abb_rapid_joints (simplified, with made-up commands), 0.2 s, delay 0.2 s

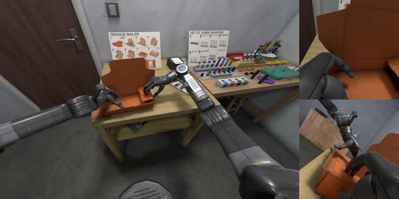R joints 69 26 -34 55 112 -92 -75, 583 -126 862, -7 53 -85, -8 84 53, 42, tips 15 19 124, 24 75 125, 6 76 125, -10 41 66, -21 39 60. L joints 84 44 -86 108 33 -44 113, 589 54 849, 19 -68 -70, -97 -23 -4, 96, tips 31 39 103, 21 -65 126, 4 -120 123, -15 -130 111, -36 -119 90. Torso joints 183. Base. Head -12 36. Camera 159 -18 1266, 68 -17 -71, -21 -98 3
T_ROB_R: MoveAbsJ [69.1,25.5,-34.0,55.3,111.8,-91.5,-75.2], v10, fine, tool0;
T_ROB_R: g_MoveTo 42.0;
T_ROB_R: Set_thumb [15.2,18.7,124.2];
T_ROB_R: Set_index [23.7,75.0,125.0];
T_ROB_R: Set_middle [6.2,76.5,124.9];
T_ROB_R: Set_ring [-9.5,40.7,65.9];
T_ROB_R: Set_little [-21.4,39.0,59.7];
T_ROB_L: MoveAbsJ [84.4,44.0,-86.2,108.2,33.3,-44.4,113.0], v10, fine, tool0;
T_ROB_L: g_MoveTo 96.0;
T_ROB_L: Set_thumb [30.6,38.7,103.4];
T_ROB_L: Set_index [20.7,-64.5,125.8];
T_ROB_L: Set_middle [4.3,-119.5,122.7];
T_ROB_L: Set_ring [-15.2,-130.1,111.0];
T_ROB_L: Set_little [-36.5,-118.8,89.6];
Set_torso [183.0];
Set_base [0.0,0.0,0.0];
Set_head [-12.2,36.5];

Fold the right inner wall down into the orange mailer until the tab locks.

T_ROB_R: MoveAbsJ [73.2,27.6,-45.1,66.4,99.0,-87.2,-63.6], v300, fine, tool0;
T_ROB_R: g_MoveTo 28.9;
T_ROB_R: Set_thumb [15.3,23.6,124.3];
T_ROB_R: Set_index [23.7,72.8,125.2];
T_ROB_R: Set_middle [6.2,75.0,125.4];
T_ROB_R: Set_ring [-9.6,40.7,65.9];
T_ROB_R: Set_little [-21.1,38.8,59.8];
T_ROB_L: MoveAbsJ [82.9,43.7,-86.2,108.4,29.1,-44.6,113.9], v50, fine, tool0;
T_ROB_L: Set_thumb [15.3,36.3,105.6];
T_ROB_L: Set_index [20.8,-65.3,125.8];
T_ROB_L: Set_middle [5.2,-107.2,126.4];
T_ROB_L: Set_ring [-14.6,-129.6,110.7];
T_ROB_L: Set_little [-36.5,-118.7,89.8];
Set_torso [182.1];
Set_head [-12.1,36.5];
